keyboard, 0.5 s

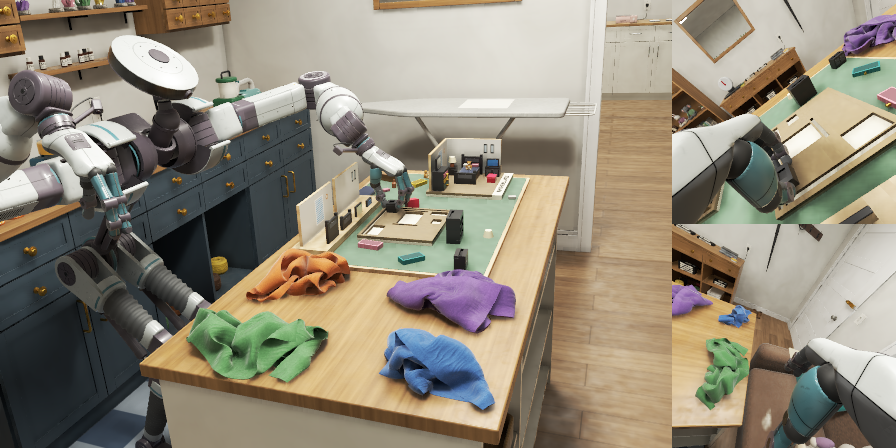R -455 370 1138, 1 100 0, 68 -1 -73, 119, tips 21 -14 152, 30 130 154, 6 130 155. L 123 612 1852, 7 100 2, -91 6 41, 25, tips 22 -35 153, 33 -81 154, 9 -80 155. Base. Camera 670, -2 34 94, 100 7 0

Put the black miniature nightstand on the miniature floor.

L> d3 f2 w1 k2 j3 x15 thumb 0 6 1 index 1 -4 0 middle 0 -2 0
